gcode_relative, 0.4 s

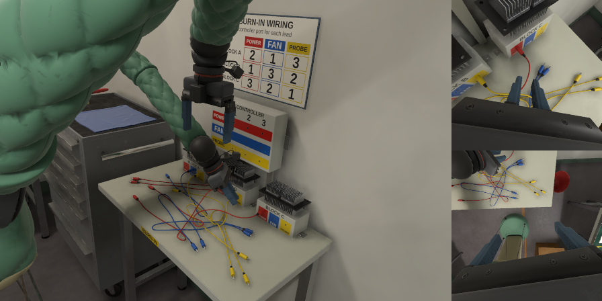R 530 -232 1220, 0 0 -100, 20 -98 0, 110. L 763 -119 893, 35 -45 -82, -79 -61 0, 20. Base. Camera 69 -782 1476, 64 66 -39, 74 -67 6

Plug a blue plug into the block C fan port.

T1 G91 G1 X0.2 Y-1.1 Z-0.3
T2 G91 G1 X-13.0 Y-58.0 Z-23.4 A0.0 B0.1 C-18.2 S20.5
